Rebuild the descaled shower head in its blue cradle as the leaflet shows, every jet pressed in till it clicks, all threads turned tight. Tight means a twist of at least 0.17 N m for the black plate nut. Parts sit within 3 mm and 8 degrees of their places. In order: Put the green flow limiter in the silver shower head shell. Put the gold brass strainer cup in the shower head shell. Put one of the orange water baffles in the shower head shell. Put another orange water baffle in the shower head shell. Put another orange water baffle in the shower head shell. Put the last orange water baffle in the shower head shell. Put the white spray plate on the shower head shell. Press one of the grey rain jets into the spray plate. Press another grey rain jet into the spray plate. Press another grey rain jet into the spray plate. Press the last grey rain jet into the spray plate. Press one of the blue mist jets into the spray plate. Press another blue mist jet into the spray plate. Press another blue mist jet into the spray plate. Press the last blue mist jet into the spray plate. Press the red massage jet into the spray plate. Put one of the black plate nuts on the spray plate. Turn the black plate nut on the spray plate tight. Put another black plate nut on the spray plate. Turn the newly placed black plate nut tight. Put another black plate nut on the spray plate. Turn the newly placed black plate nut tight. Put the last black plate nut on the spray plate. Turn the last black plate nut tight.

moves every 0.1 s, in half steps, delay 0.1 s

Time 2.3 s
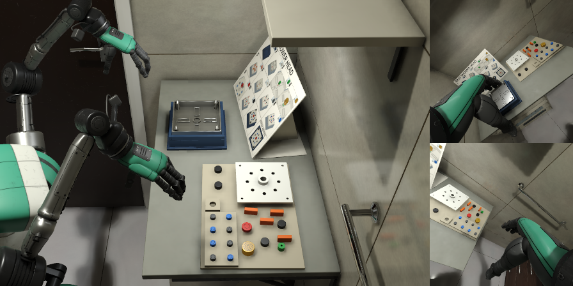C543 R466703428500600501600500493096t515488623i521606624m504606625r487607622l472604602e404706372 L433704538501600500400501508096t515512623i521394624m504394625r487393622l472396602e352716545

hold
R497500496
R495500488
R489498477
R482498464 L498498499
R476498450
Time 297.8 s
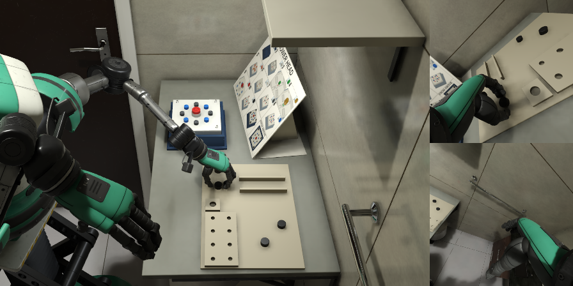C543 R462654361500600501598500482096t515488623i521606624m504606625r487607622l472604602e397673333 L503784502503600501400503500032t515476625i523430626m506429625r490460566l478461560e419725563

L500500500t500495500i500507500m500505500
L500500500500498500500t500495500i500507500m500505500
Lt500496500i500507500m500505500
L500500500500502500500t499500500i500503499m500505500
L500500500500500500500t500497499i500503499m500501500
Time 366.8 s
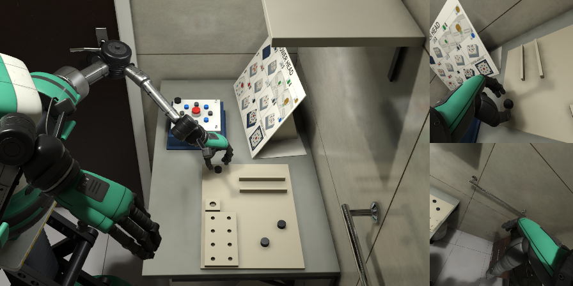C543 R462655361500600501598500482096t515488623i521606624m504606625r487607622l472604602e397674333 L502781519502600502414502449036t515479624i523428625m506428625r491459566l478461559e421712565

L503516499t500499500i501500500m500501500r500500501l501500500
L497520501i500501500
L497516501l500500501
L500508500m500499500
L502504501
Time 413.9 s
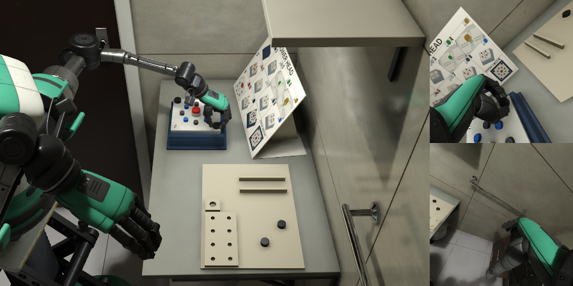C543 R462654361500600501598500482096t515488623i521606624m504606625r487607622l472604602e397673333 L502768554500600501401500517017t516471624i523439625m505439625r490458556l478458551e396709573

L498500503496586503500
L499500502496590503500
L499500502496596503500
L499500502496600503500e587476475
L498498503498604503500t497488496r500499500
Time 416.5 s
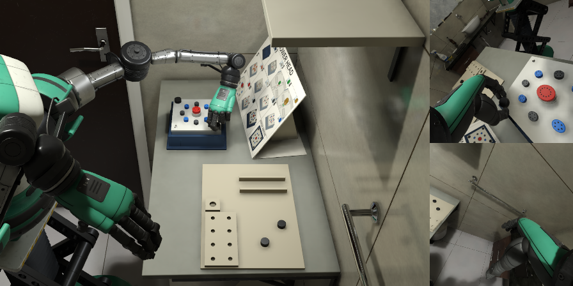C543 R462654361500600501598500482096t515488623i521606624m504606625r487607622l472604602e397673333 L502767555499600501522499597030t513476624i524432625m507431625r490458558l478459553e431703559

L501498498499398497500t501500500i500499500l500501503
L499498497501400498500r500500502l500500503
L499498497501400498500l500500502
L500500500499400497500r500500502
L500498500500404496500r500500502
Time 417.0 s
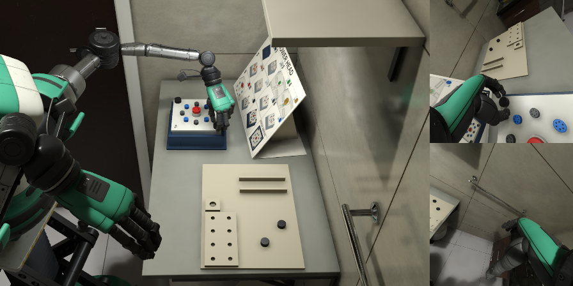C543 R462654361500600501598500482096t515488623i521606624m504606625r487607622l472604602e397673333 L502767555499600501436499577033t515477624i524429625m506429625r490459563l478460558e405707571

L501498498502410497500r500500502l501500501
L501498498501414498500r500500502e459512504
L501500498500414500500
L501500498501414498500r500501501
L500500500501412498500r500501501
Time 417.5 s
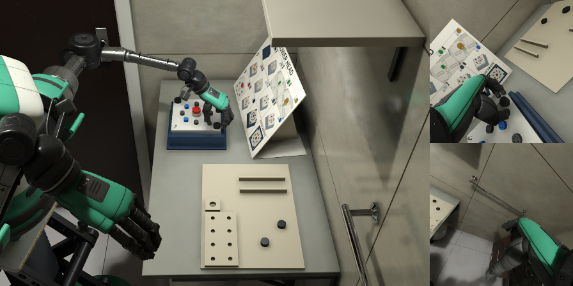C543 R462654361500600501598500482096t515488623i521606624m504606625r487607622l472604602e397673334 L502767555500600500400500506033t515477624i524429625m506429625r490459565l479461559e396709573

L502498501501408498500
L502498501502404501500
L500500500502400501500
L500500500503398499500
L502500501503398499500e590478474
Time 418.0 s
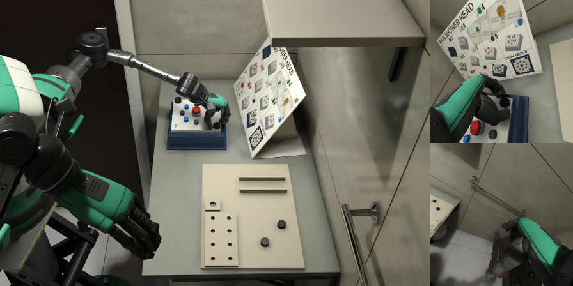C543 R462654361500600500598500482096t515488623i521606624m504606625r487607622l472604602e397673333 L502767555500600499431500428033t515477624i524429625m506429625r490460566l479461559e408706571

L500500500502398501500
L499496502502402501500
L497502498501420503500
L498500499501440503500
L500500500501468503500
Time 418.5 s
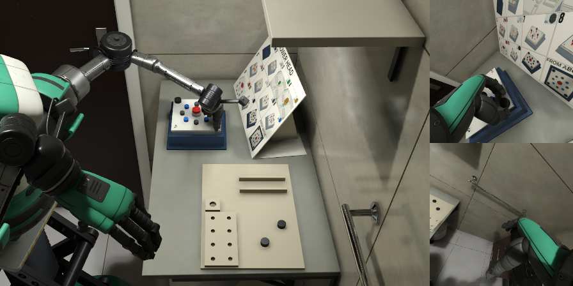C543 R462655361500600501598500482096t515488623i521606624m504606625r487607622l472604602e397673333 L502767555501600500506500400033t515477624i524429625m506429625r490460566l479461559e427703562

hold
hold
L498498499
hold
hold
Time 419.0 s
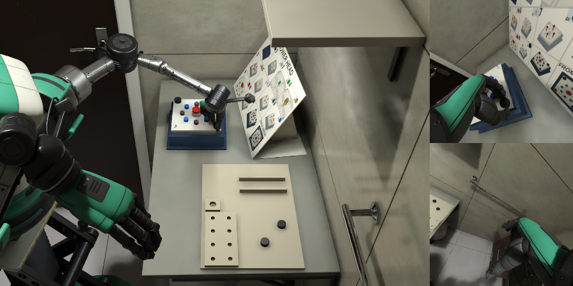C543 R462654361500600501598500482096t515488623i521606624m504606625r487607622l472604602e397673333 L502767555500600500515500401033t515477624i524429625m506429625r490460566l479461559e428703561

L500498500
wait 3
L499502497t500496500i500505500m500504500
hold
L501502498500502500500t500496500i500505500m500504500
L500500500500504500500t500496500i500505500m500504500
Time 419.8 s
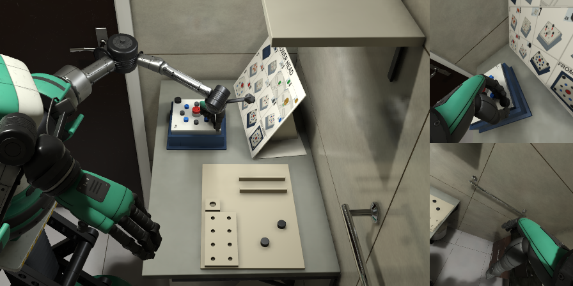C543 R462654361500600501598500482096t515488623i521606624m504606625r487607622l472604602e397673333 L502767554500600500514500401024t515473624i524434625m506433625r490460566l479461559e428703561

Li500505500m500504500
L500500500500502500500t500496500i500501500m500504500
L500500500500502500500t500501500m500505500
L500500500500506500500t500497499i499504499m500501499
L500500500500524500500t501490497i499508498m500504498r500500498l500500499
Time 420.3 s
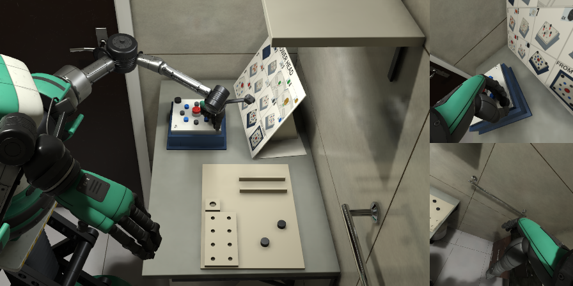C543 R462654361500600501598500482096t515488623i521606624m504606625r487607622l472604602e397673333 L502768554500600500511500401020t515472624i524436626m506437626r490460566l479461559e428703561

L501500498500546500500t501485496i499509498m500505498r500500497l500500497
L500498500498570499500m500506498l501500497
L500498500497586501500r500500497
L500500500499594502500r500500497l501499498
L500500500500596500500l500500498
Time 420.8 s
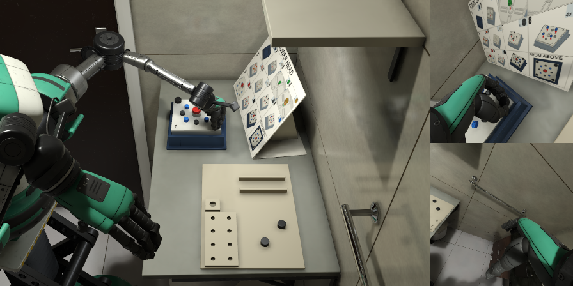C543 R462654361500600501598500482096t515488623i521606624m504606625r487607622l472604602e397673333 L502768554499600500449500414017t515470624i524438626m506437625r490460562l479460556e413705569

L498500499498596499500r500500497l500500498
L498500499498594499500i499508497l500500498e429516516
L500500500497594501500t502484495i498509497m500507497r500499497l500499498
L500500500499596502500t502482495i498510497l500499498
Re500496500 L500500500498592499500t501481494i498511497m500507497r500499498e478508502
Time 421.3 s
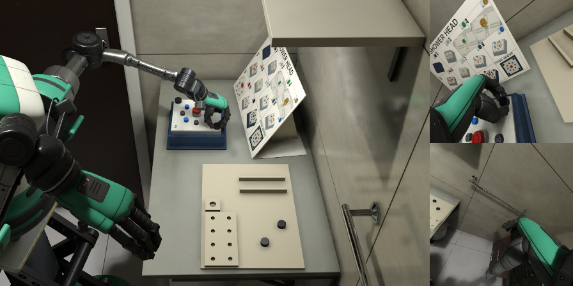C543 R462654361500600500598500482096t515488623i521606624m504606625r487607622l472604602e398673334 L502768554499600500401499484017t516469624i523437626m506439625r490459558l479459552e397708573

L500500500498586499500t499488496i499508497m500504498r500499498l500499499
L501498498498586499500i499509497l500499499
L499500497500588500500t497487496r499499499
L499498497500590500500t495484495i499513496r499498499
L497498496499594502500t495482494i499516495
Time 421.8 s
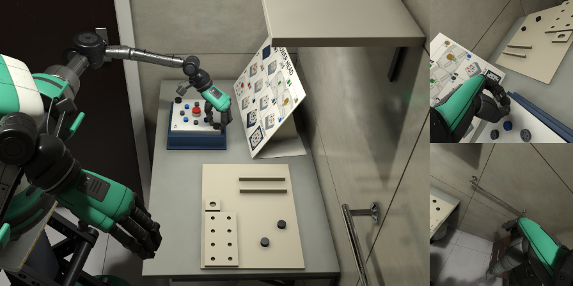C543 R462654361500600500598500482096t515488623i521606624m504606625r487607622l472604602e397673333 L502768555500600501419500559018t520470624i524433626m506441623r490458556l478458551e402707572

L497498496497588501500t494481494
L496498495497574501500t493482494i498519494m501501500
L495496493500550500500t498484494
L493496492502524501500
hold
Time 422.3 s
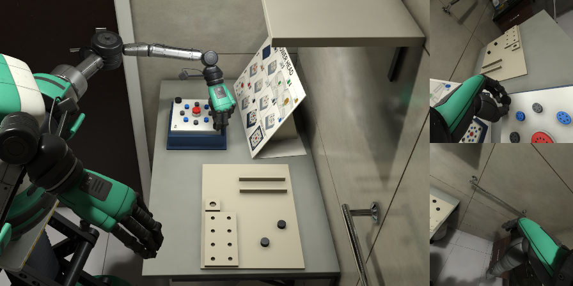C543 R463655361500600500598500482096t515488623i521606624m504606625r487607622l472604602e397673333 L503768555501600500460501592014t517468624i525435626m506444623r490457556l478458551e415705568

L490496492501504503500i497516495m501497501
hold
hold
L493498496499544502500m500502499e546486480
L494498499499584502500
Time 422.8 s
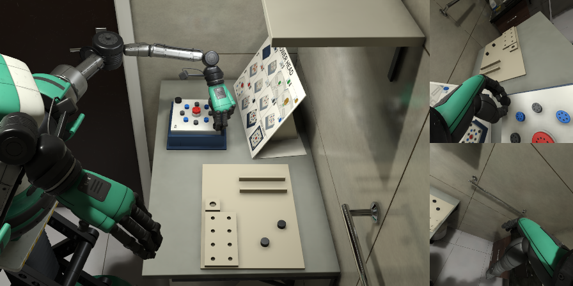C543 R462654361500600500598500482096t515488623i521606624m504606625r487607622l472604602e397673333 L502768555501600499472501596016t513468623i524436626m506440624r490457556l478458551e419704566

L494496499502602501500
L493498496501598503500t503483495i498516495m500503499
L491498500501564503500
Lm500499501
hold
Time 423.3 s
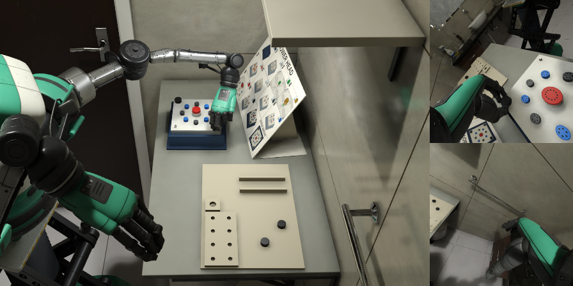C543 R463655361500600501598500482096t515488623i521606624m504606625r487607622l472604602e397673333 L503767554502600499534501594015t514468624i523434627m506443623r490457556l478458551e437704554

L488498505503502504500t502481494i499516495m500503498
Lt503480494i498513496m500506497
hold
L492500502503508504500
L489500503502542501500
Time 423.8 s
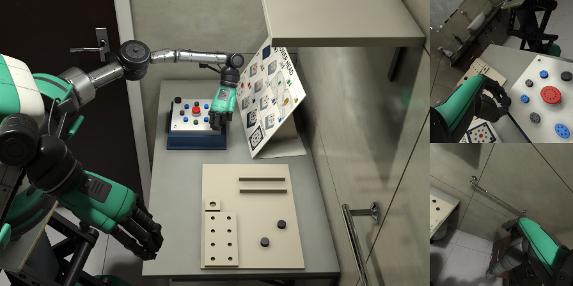C543 R463655361500600501598500482096t515488623i521606624m504606625r487607622l472604602e397673333 L503767554501600499536501593014t514468624i523436626m506443623r490457556l478458551e438704553

L489500503502580501500
L489500503503600504500
L490498506503596504500t502480493i499514496m500501500e545502440
L490498510503562504500e522494469
Lm500498501e506494490
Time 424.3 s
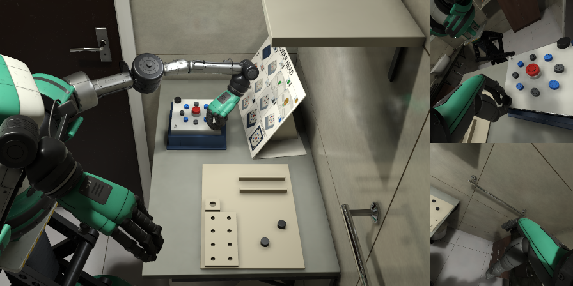C543 R463655360500600501598500482096t515488623i521606624m504606625r487607622l472604602e397673333 L503767553501600498588500547011t515467624i523435627m506447622r490457556l478458551e449706539

hold
hold
Lt501485495i499512496
L490498510503498502500t501495499i500504499m500499500
L490496510t500501500i500499500
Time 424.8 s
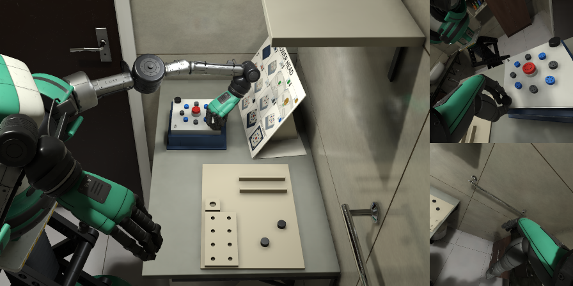C543 R462655360500600501598500482096t515488623i521606624m504606625r487607622l472604602e397673333 L503767553501600499589500545012t515468624i523436626m505447622r490457556l478458551e449706539

L490494510503490502500t500501500i500498500
L492496510503456502500t500501499i500498500m500498500
L492500510503420499500t501500499i500497500m500497500
L492502510502400501500t502503500i500495500m500492501r500501501l500501501
L493500508502396501500t502509500i500492499m501483502r500501502l500500503
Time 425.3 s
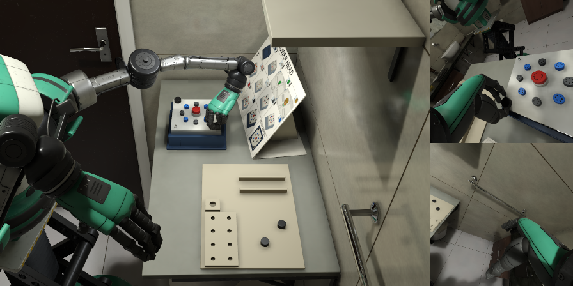C543 R462655361500600501598500482096t515488623i521606624m504606625r487607622l472604602e397673333 L502767554501600499558500582022t513473624i523431627m505442622r490457556l478458551e442705548

L494500506502396501500t503510500i500495499m501480503r500502506l500501504e409484585
L497500501500402500500t501506500m501485502r500501504l501503504e406484574
L498504499500436500500t500501500m500497501r500501506l501502505
L498508499500472500500t499498500r500501505
L500510500m500504500
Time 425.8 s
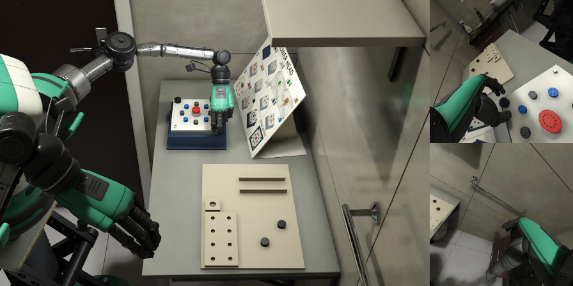C543 R462654361500600501598500482096t515488623i521606624m504606625r487607622l472604602e397673333 L501767555500600500495500600040t515481624i524426626m506425625r490460564l478461558e426702563

L500508500m500502500l501500502
L500504500500498500500r500500501
hold
hold
Lt499499500
Lt499497500i500503500m500502500
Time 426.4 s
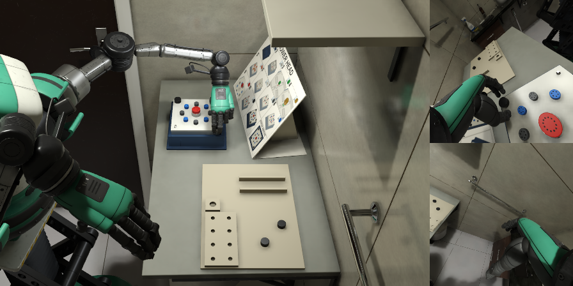C543 R462654361500600501598500482096t515488623i521606624m504606625r487607622l472604602e397673333 L502768554500600500494500600039t516480624i524426626m506427625r490460566l479461560e425703563

L498500499500502500500t499495500i500506500m500505500
L498496499
L498496499500502500500t500495500i500506500m500505500
L500496500500502500500t500496500i500506500m500505500
L499498502500504500500t500496500i500506500m500505500
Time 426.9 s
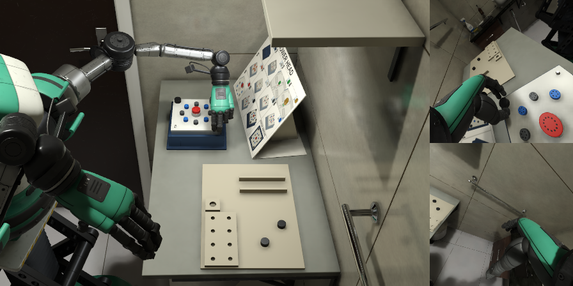C543 R462654361500600500598500482096t515488623i521606624m504606625r487607622l472604602e397673333 L502767554500600500495500600025t515474624i524435626m506434625r490460566l479461560e425702563

Lt500496500i500506500m500505500
L498500499500502500500t500495500i500506500m500505500
L500500500500502500500t500499500i500502500m500501500
L500500500500504500500t501490497i499505498m500504498r500500499l500500499
Lt502481494i498509496m500508496r500500497l500500497
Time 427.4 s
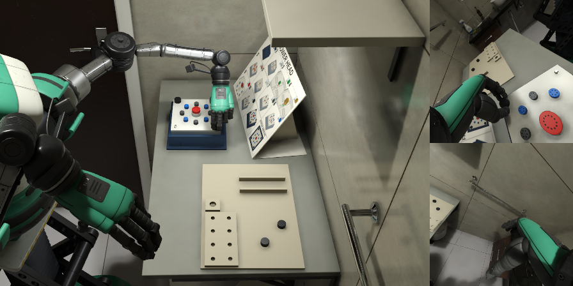C543 R462654361500600501598500482096t515488623i521606624m504606625r487607622l472604602e397673333 L501767554500600500498500600019t515472625i524439626m506437625r490460566l479461560e426703562

L500498500500502500500t502476491i498512495m500511495l501500497
L500498500500508500500r500500497
L500498500499532502500t502476492i498512496m499512495r500500497l501499497
L498496499499558502500t501477492i498513496
L498496499500572500500r500500497l500500498
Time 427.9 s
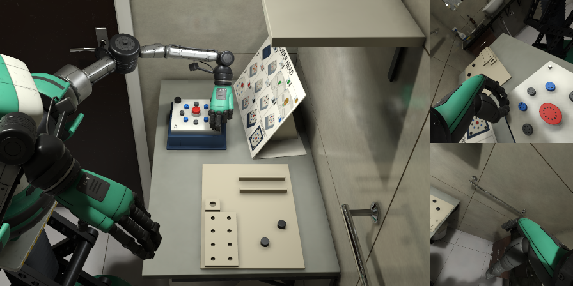C543 R462654361500600500598500482096t515488623i521606624m504606625r487607622l472604602e397673333 L501768555500600500521500598016t519470624i524439626m505439625r490460561l479460555e433703558

L498496499500574500500m500510495r500499497l500500498
L501496498499574502500t496478492m501511495l500500498
L498496499499574502500t493479492r500499498l500499498
L497498501500576500500
L496496503500570500500t490478492m501509496r500499498l500499499
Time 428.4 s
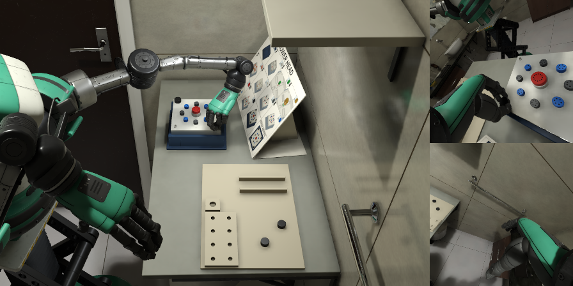C543 R462655361500600500598500482096t515488623i521606624m504606625r487607622l472604602e397673333 L502768554501600499578500563014t523469624i525439626m505441624r490459558l478459552e447706543

L496496503502544501500
L496498503502518501500t486478492i497514495m501506497r500499499l500499499e507490492
L497498505t484478491r500499499
Lt482478491m501504497
hold
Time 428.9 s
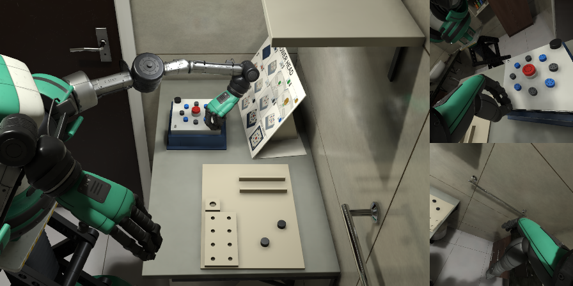C543 R462655361500600501598500482096t515488623i521606624m504606625r487607622l472604602e397673333 L502767554500600499588501547014t523469624i525439626m505442624r490458556l478458551e449706540

hold
L495496504503500499500t492480493i497513496m500504498
Lt493491497i499506498m500502499
L497494505503498499500t500501500i500499500m500499500
L498494503502490501500
L496496503501456498500t500501500i500499500m501498500
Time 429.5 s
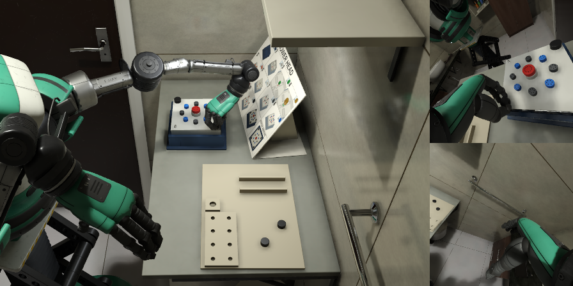C543 R462655361500600501598500482096t515488623i521606624m504606625r487607622l472604602e397673333 L502767554500600500587500548017t523471624i525437626m505442624r490458556l478458551e449705540

L496498503501420498500t500501500i500499500m500497500
L497498505501398498500t500502500i500496500m500496500
L498500503501394498500t496507499i499492499m500490500r500500503l500502504e421484584
L500498500499392497500t495506500m501490500r500501504l500501503
L501498498499400497500t494502500m502492500r500502507l501502506
